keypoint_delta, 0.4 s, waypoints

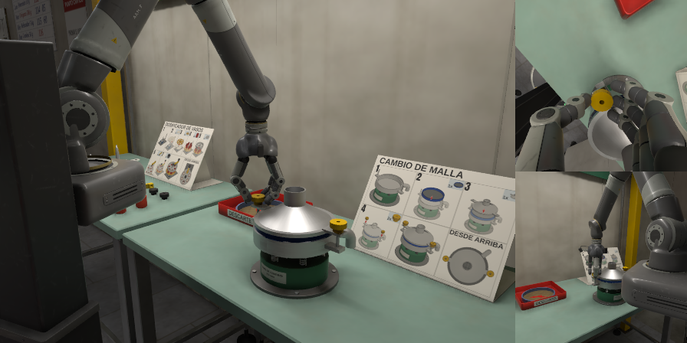R -6 347 1075, 0 100 0, 99 0 17, 33, tips 0 -28 176, 30 24 177, 0 29 178, -30 24 177. Base. Camera 542, 0 25 97, 100 2 0

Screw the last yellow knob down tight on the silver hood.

R501500500526500536476500464t500508497i500500500m500494499
